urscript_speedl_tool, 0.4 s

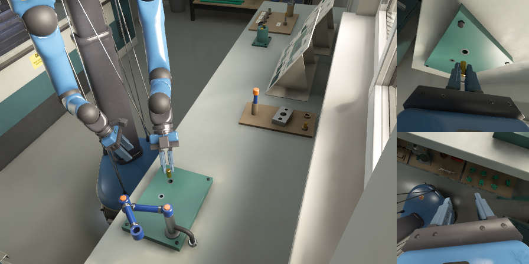R -331 877 860, 46 89 -3, 9 -8 -99, 54. L -153 806 705, 7 79 -60, 99 0 12, 15. Base. Camera 886, -4 67 74, 100 6 0

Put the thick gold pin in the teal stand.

speedl(in_tool([0.000, 0.000, 0.000, 0.00, 0.00, 0.00]), a=5) # right
rq_move(109) # right
speedl(in_tool([0.013, 0.000, 0.015, -0.01, -0.02, 0.00]), a=5) # left
rq_move(255) # left
set_base([0.000, 0.000, 0.000])
